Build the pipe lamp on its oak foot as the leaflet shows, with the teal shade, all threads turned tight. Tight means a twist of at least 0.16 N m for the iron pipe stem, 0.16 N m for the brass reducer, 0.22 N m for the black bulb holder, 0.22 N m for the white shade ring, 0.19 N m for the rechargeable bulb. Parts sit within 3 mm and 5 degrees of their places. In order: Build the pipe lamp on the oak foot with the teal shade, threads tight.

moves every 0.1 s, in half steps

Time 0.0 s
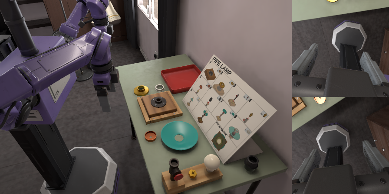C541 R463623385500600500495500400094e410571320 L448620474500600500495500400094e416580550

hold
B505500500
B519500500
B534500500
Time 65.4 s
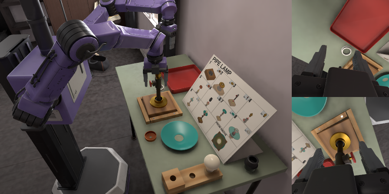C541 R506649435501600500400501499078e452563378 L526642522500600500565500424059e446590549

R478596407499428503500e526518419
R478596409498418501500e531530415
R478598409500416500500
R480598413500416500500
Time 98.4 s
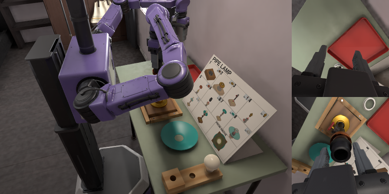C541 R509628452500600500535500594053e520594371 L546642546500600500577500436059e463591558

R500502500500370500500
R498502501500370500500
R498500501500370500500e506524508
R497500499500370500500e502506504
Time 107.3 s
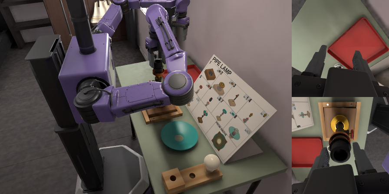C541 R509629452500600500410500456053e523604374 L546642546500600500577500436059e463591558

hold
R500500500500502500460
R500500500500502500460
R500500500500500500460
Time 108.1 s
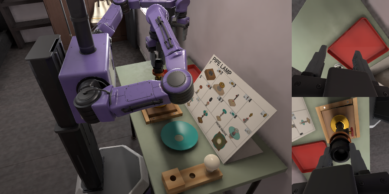C541 R509629452500600500401500484038e522601373 L546642546500600500577500436059e463591558

R499500498500624500500
R499500498500626500500e477436482
R500500500500626500500
R500500500500628500500
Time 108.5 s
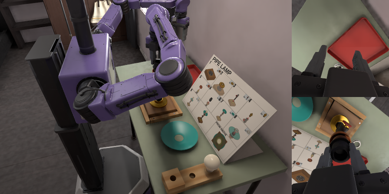C541 R509629452500600500422500562038e518589369 L546642546500600500577500436059e463591558

R499500498498628501500e467436490
R499500498498626501500
R499500498498626501500e463442496
R499500498498626501500
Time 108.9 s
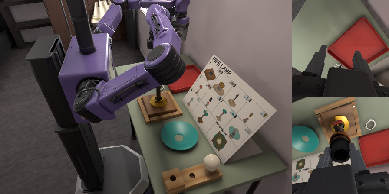C541 R509629452500600501495499600038e511577367 L546642546500600500577500436059e463591558

R499500498498626501500
R499500498498626501500e452442505
R499500498497626499500
R499500498497626499500e447448514
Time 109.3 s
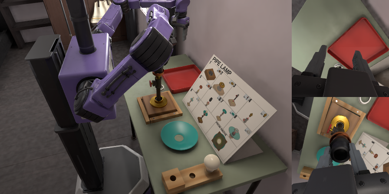C541 R509629452500600501571500570038e502566368 L546642546500600500577500436059e463590558

R499500498498626501500
R499500498498626501500
R499500498498626501500e437456525
R499500498498626501500
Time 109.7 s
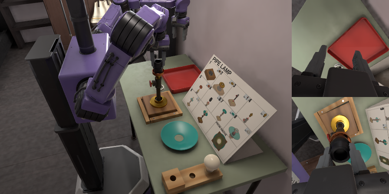C541 R509629452500600501600500493038e490556371 L546642546500600500577500436059e463591558

R499500498498626501500e449470524
R499500498498626501500e473484514
R499500498498626501500e493496505
R499500498500626500500e503502501
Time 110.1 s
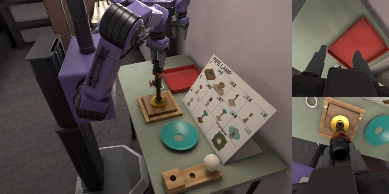C541 R509629452500600500561500421038e484552374 L546642546500600500577500436059e463591558

R499500498500626500500e504502500
R499500498500626500500e499500503
R499500498500626500500e497498503
R499500498500614500500e495498504
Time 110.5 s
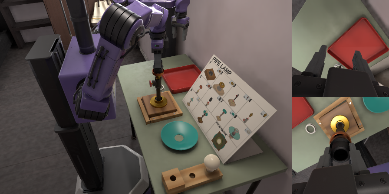C541 R509629452501600500482500402038e484552374 L546642546500600500577500436059e463591558

R499500498501592502500e499500503
R500500500501574502500e495498504
R500500500500564500500
R499500498500562500500e475488513
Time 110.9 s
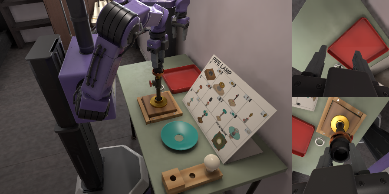C541 R509629452500600500437500422038e482551376 L546642546500600500577500436059e463591558

R499500498500562500500
R500500500500562500500
R500500500500562500500
R499500498500564500500e467492519
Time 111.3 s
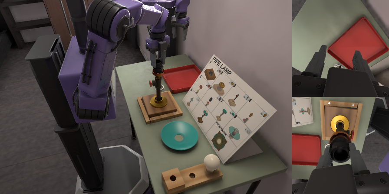C541 R509629452500600500411500454038e475549379 L546642546500600500577500436059e463590558

R499500498500564500500
R500500500500552500500
R500500500500530500500
hold
